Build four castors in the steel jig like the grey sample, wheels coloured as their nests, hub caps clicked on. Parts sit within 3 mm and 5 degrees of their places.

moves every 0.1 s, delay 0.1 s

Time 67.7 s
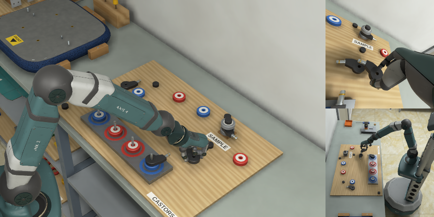C541 R516796535498600509596499527021t515522624i515571625m506544565e424690491

R447485522500490501500
R446488523500490501500m500501499
R445489523500489501500
R446490523500488501500
R447492522500488501500
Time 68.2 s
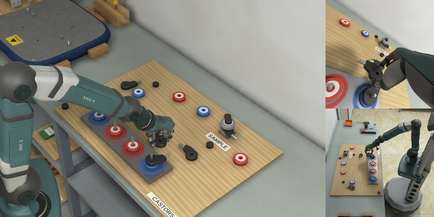C541 R492790544497600508591499542021t515522624i516571626m506544563e408686486

R454496520500489501500
R466503515501492501500
R479508511501495501500
R490506506
hold
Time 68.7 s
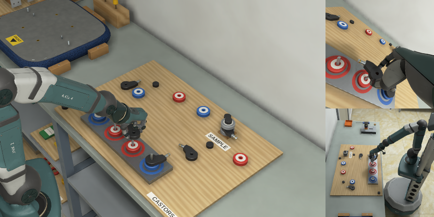C541 R472789551495600508583500556021t515522624i516571626m506545563e399685481

hold
hold
hold
R500502501
R500504501
R500507501
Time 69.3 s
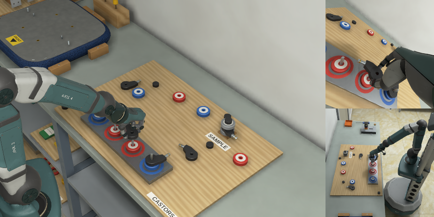C541 R471790552495600508583500556021t515522624i516571626m506545563e400685481

R500510500
R500515499
R500518500
R500518500
R500515500t502515497i501485496
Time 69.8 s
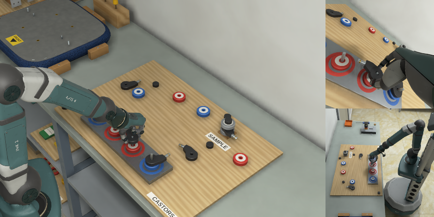C541 R471797552495600508582500557021t515522624i516571626m506545563e405686485

R500510499t501505499i500495499
Rt500499500i500501500
R500501500t500497500i501503500
Rt500495500i501505500
Rt500493500i500507500m500499505
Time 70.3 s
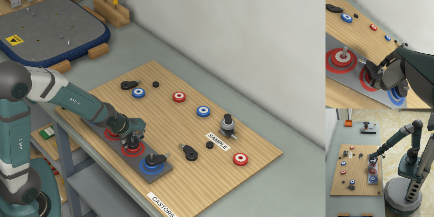C541 R472801552495600508583500557025t515520624i516573626m506545563e406686487

Rt500495500m500498507
Ri499503500m500499509
R499499500500499500500t500495500i499505500
R498496503499498500500i499505500m500501504
R496494508499495499500m500500502
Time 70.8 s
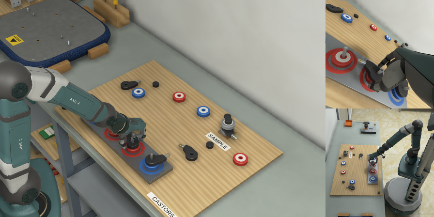C541 R471801552495600508582500557034t515513624i516580626m506543572e406686487

R493497517498492499500m500500502
R494500526498490498500
R499503531498490498500
R507503531498492498500
R517502525498494498500
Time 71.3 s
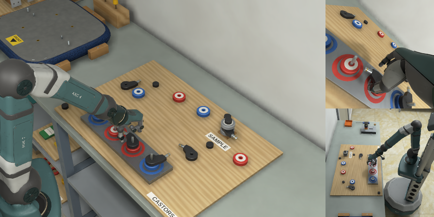C541 R470800563497600503573500569040t515509624i515584626m506543574e411687493

R525500517498497497500
R529499505498500498500
R528500496499503499500
R523500491500504499500
R515500490500504499500
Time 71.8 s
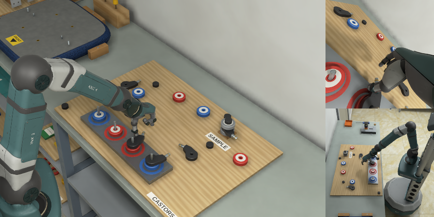C541 R482800568499600500571501570040t515509624i515584626m506543574e417689498

R507499493
R503500497
R501500499
hold
R500497500
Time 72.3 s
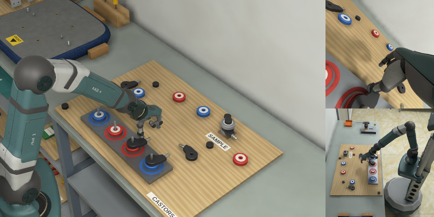C541 R486800565500600500574500568040t515509624i515584626m506543574e418690498

R501490501
R504484500500501500500t500501500
R511483496501504501500t500507500i500494500m500500499
R520487490501507501500t500501500i500500499m500501500
R532496482502510501500t500508500i500492500m500500499
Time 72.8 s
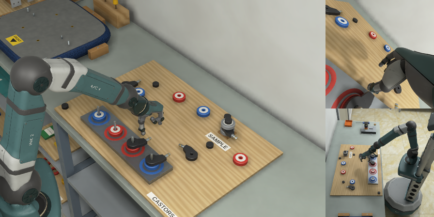C541 R489794565499600501576500565036t515512624i515582626m506543574e417689496

R540506475502513501500t500499500i500501500m500500501
R545512472502515502500i500500501
R545515472503515502500i500502500
R544515473503514501500
R539514475502512500500
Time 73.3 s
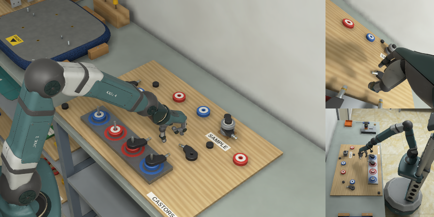C541 R507798554497600505588501547035t515513624i515581626m506543575e426692497

R530511480501508500500
R520507486501506500500
R510503492
hold
hold
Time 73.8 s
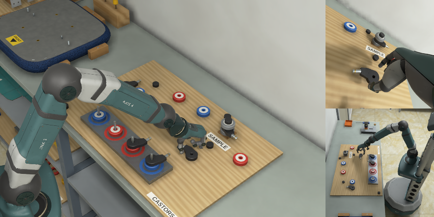C541 R521802546497600508594500534035t515512624i515581625m506544575e435696498

R500500499
R500502499
R500507499
R500511499499499500500t500506500i500495500
R500513500
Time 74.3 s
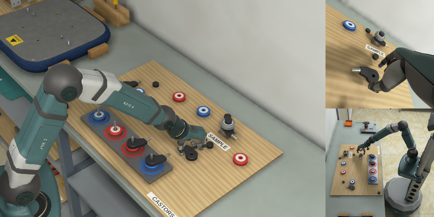C541 R521804546497600508594500534035t515512624i515581625m506543575e435696498

R500512500i500495500
R500508500t500504500i500495500
R500505500t500504500i500495500
Ri500495500
R500501500t500504500i500494500
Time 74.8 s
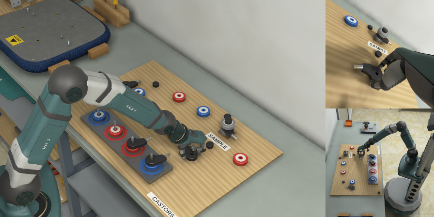C541 R521809546497600507594500535024t515519624i515573626m506543575e438698499

Rt500504499i500495499m500500499
Rt500511498i501489498m500500497
Rt501519496i502482495
Rt501520496i502482495m500500497
Rt502521495i503480494m500500497
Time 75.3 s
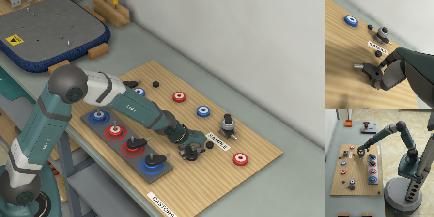C541 R521809546497600507594500535021t515521624i515570625m506544572e438698499

R498497500t501521495m500500497
R494490502500499499500m500500497
R486482505500497499500m500500497
R474476510500495500500
R463474515500494501500m500500497
